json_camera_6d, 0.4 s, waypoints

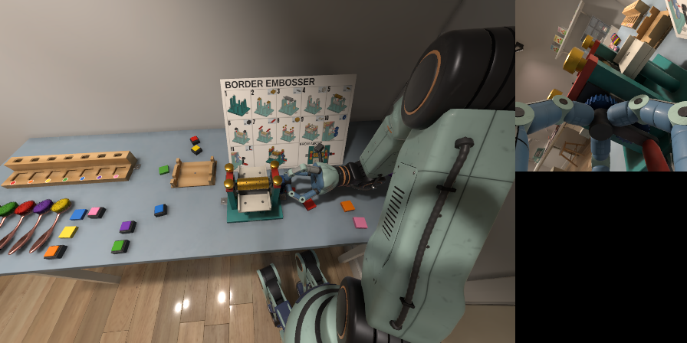R 78 28 494, -99 9 -7, 0 60 80, 16, tips 0 -16 133, 14 7 132, -14 8 132. Base. Camera 507, 0 -60 -80
{"arm": {"position": [0.078, 0.028, 0.494], "rotation": [-0.109, -0.799, 0.591, -0.003, 0.595, 0.804], "gripper": 0.016, "thumb": [0.000, -0.016, 0.133], "index": [0.014, 0.007, 0.132], "middle": [-0.014, 0.008, 0.132]}, "base": [0.000, 0.000, 0.000]}

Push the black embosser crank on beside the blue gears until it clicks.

{"arm": {"position": [0.077, 0.028, 0.494], "rotation": [-0.110, -0.799, 0.591, -0.003, 0.595, 0.804], "gripper": 0.045, "thumb": [0.000, -0.032, 0.133], "index": [0.027, 0.015, 0.132], "middle": [-0.027, 0.016, 0.132]}, "base": [0.000, 0.000, 0.000]}
